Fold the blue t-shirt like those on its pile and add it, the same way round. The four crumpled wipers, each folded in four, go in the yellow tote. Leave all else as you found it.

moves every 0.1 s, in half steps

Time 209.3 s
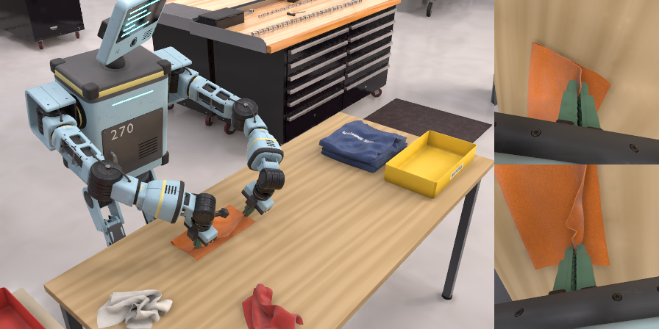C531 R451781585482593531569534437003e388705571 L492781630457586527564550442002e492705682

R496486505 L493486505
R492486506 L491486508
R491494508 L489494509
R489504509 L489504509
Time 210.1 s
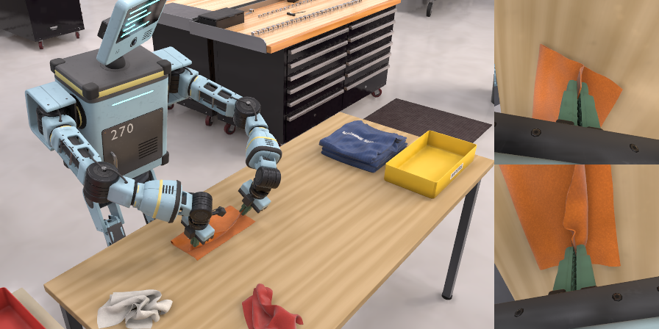C531 R449782588482593531569535437003e386706569 L489782633457586527564550442002e494705686

hold
hold
R500500500
hold
hold
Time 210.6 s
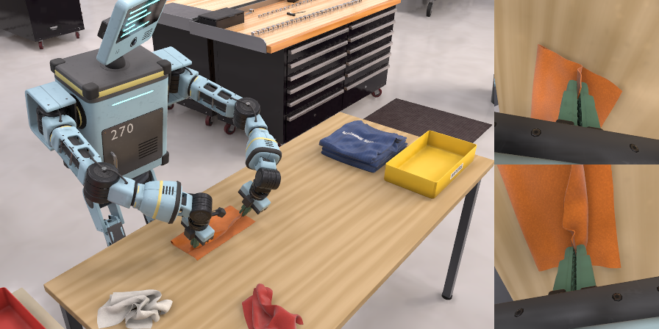C531 R449782588482593531569534437003e386706569 L489782633457586527564550442002e494706685

R500500500500500500523 L500500500500500500522
hold
hold
hold
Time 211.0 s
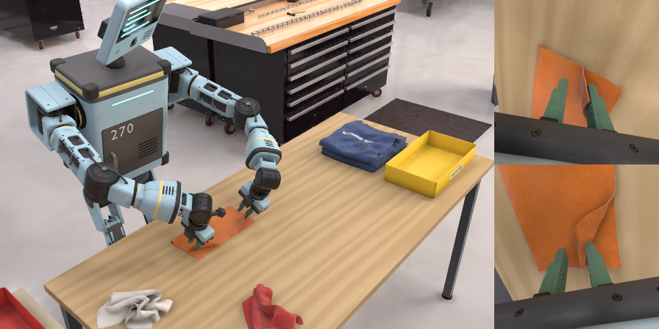C531 R449782588482593531569534437026e386706569 L489782633457586527564550442024e494706685

hold
hold
R505502494495500493500 L505502494495502496500
R513502488489500488500 L512502486489502491500e506486502
R523500480485500481500 L523500477486500485500
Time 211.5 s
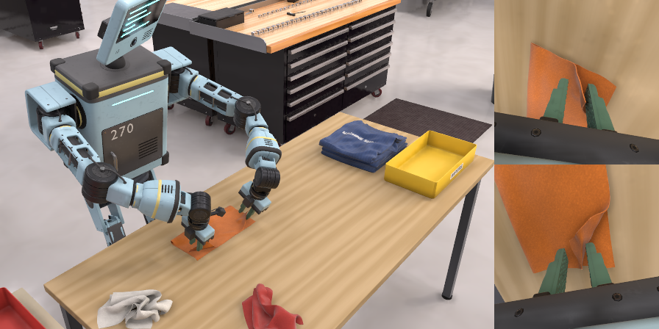C531 R450783586487596526571527435026e385705568 L491783631462589523566544439024e494705686

R529498473482500478500 L531498471483500483500
R533500468483500480500 L535500469482500481500
R536500468485500481500 L536498468482500481500
R535500472486500482500 L534498471482500481500
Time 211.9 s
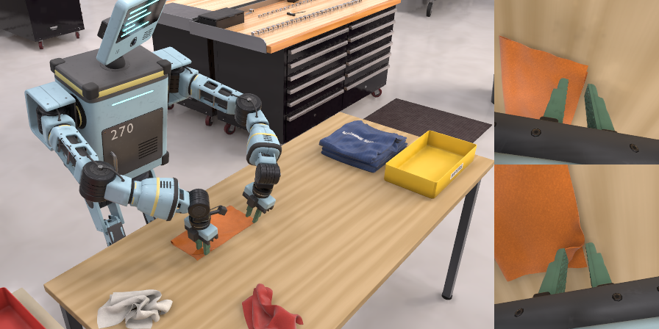C531 R458782579501599513574508433026e384703567 L498782624474596511571527435024e495702687

R530494475485500484500 L528494474480500477500
R515474486491500489500 L518476486479500476500
R503456497495498496500 L504456498480498477500
R495450503498494499500 L495450506485494481500e524456545
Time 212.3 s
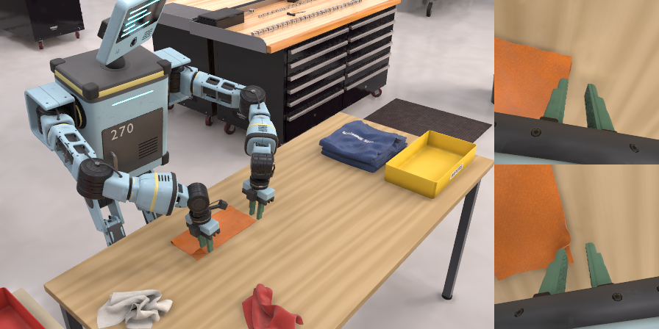C531 R460776577507599507575499434026e383700565 L501776622491599497574505433024e499697694

R493458508499486502500e496468489 L491458508489488488500
R492466506499476502500 L491466508497480495500
R491472508497468500500 L491472508501474498500
R485472511497466500500 L486472507503472500500
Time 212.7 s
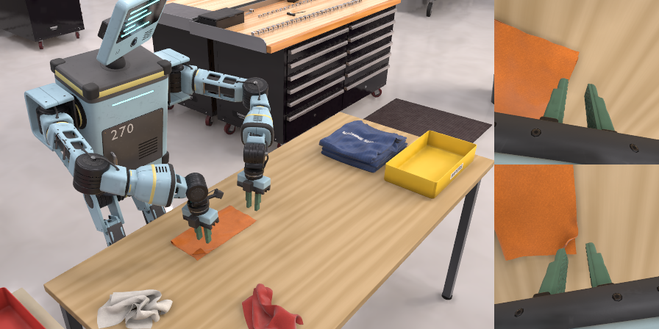C531 R458769579506600507586498449026e382694563 L499769623496600493584500446024e502691699

R483468517496466502500 L482468508503470500500
R480466520496464502500 L477466511504470498500
R477464523497464500500 L475464513504472498500
R475462526499466502500 L472460513503472500500
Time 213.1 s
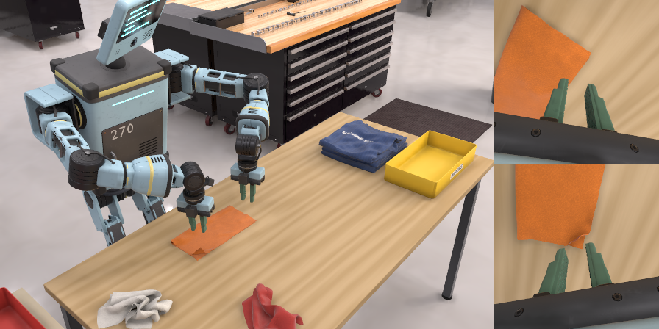C531 R454761583504600505596498473026e380689561 L494761626498600495594500465024e503687701

R473456527499466502500 L468458515503470500500e503472508
R469454529496464502500 L467456516504470501500e502470507
R468454530496464502500 L464454516504472501500e500472506
R467452535497466500500 L461452517503472500500
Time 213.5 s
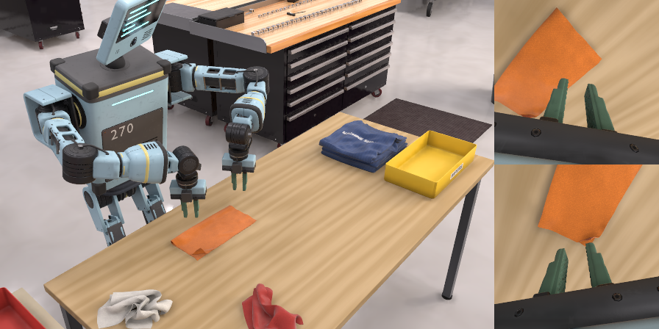C531 R447751590502600503600498499026e377683559 L486751629499600497599501486024e504681703

R465450536497466500500 L461452517503470500500
R464448535496466502500 L460450518503470500500
R464450535497466503500 L460448518503472500500
R472458529499472502500 L466458515503478500500
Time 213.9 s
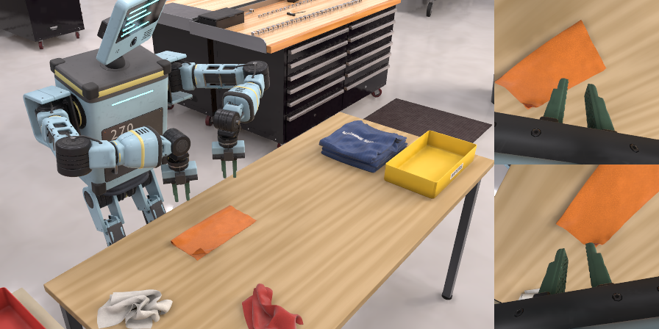C531 R440741598501600501597499524026e375676557 L478740633500600498600500508024e504676705

R479470521499480502500 L476470509503484500500
R489484512499490502500 L488484505
hold
R500500500 L500500500500500500500
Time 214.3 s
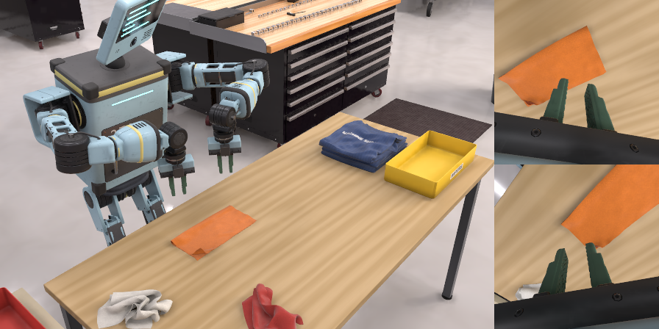C531 R438738600500600500595500531026e374674557 L476738634500600500599500513024e503674704

hold
hold
R493498486500498500540 L494510489500492500526
R487494472500494500540 L486520474500482500500e494502468
R479490457501490498540 L478530459500474500500
